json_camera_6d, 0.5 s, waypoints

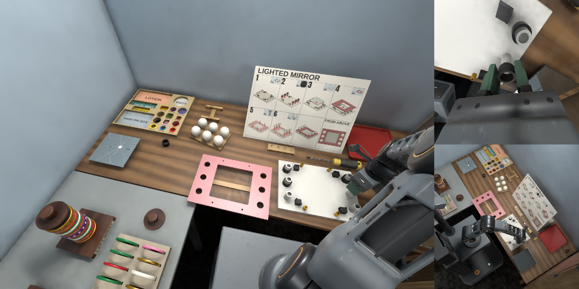R 477 146 663, -1 61 79, 91 -32 26, 30. Base. Head 11 52. Camera 1463, 0 -61 -79
{"arm": {"position": [0.477, 0.146, 0.663], "rotation": [-0.408, -0.724, 0.556, 0.913, -0.318, 0.256], "gripper": 0.030}, "base": [0.000, 0.000, 0.000], "head": [0.196, 0.915]}

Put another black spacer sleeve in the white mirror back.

{"arm": {"position": [0.477, 0.151, 0.670], "rotation": [-0.408, -0.724, 0.556, 0.913, -0.318, 0.256], "gripper": 0.024}, "base": [0.000, 0.000, 0.000], "head": [0.196, 0.915]}
